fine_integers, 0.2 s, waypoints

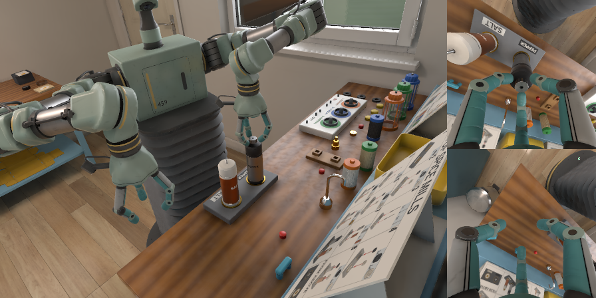R 515 -259 235, 0 0 -100, -43 90 0, 60, tips 0 -38 146, 33 19 146, -33 19 146. L 397 113 192, 0 0 -100, -96 28 0, 34, tips 0 25 146, 22 -12 146, -22 -13 146. Base. Camera 1023 -326 680, -73 39 -56, 54 84 -11
51546,-25950,23520,-6965,30607,-37,6041,0,-3803,14633,3287,1905,14608,-3343,1928,14609,39725,11278,19185,18794,-25152,-21,3448,0,2521,14645,2183,-1221,14637,-2209,-1274,14624,0,0,0

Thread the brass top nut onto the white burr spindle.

51537,-25948,23519,-6964,30607,-30,6063,0,-3791,14629,3297,1922,14604,-3307,1895,14605,39745,12177,21279,18954,-25029,-28,3598,0,2604,14610,2180,-1200,14684,-2278,-1334,14622,2,-4,-3
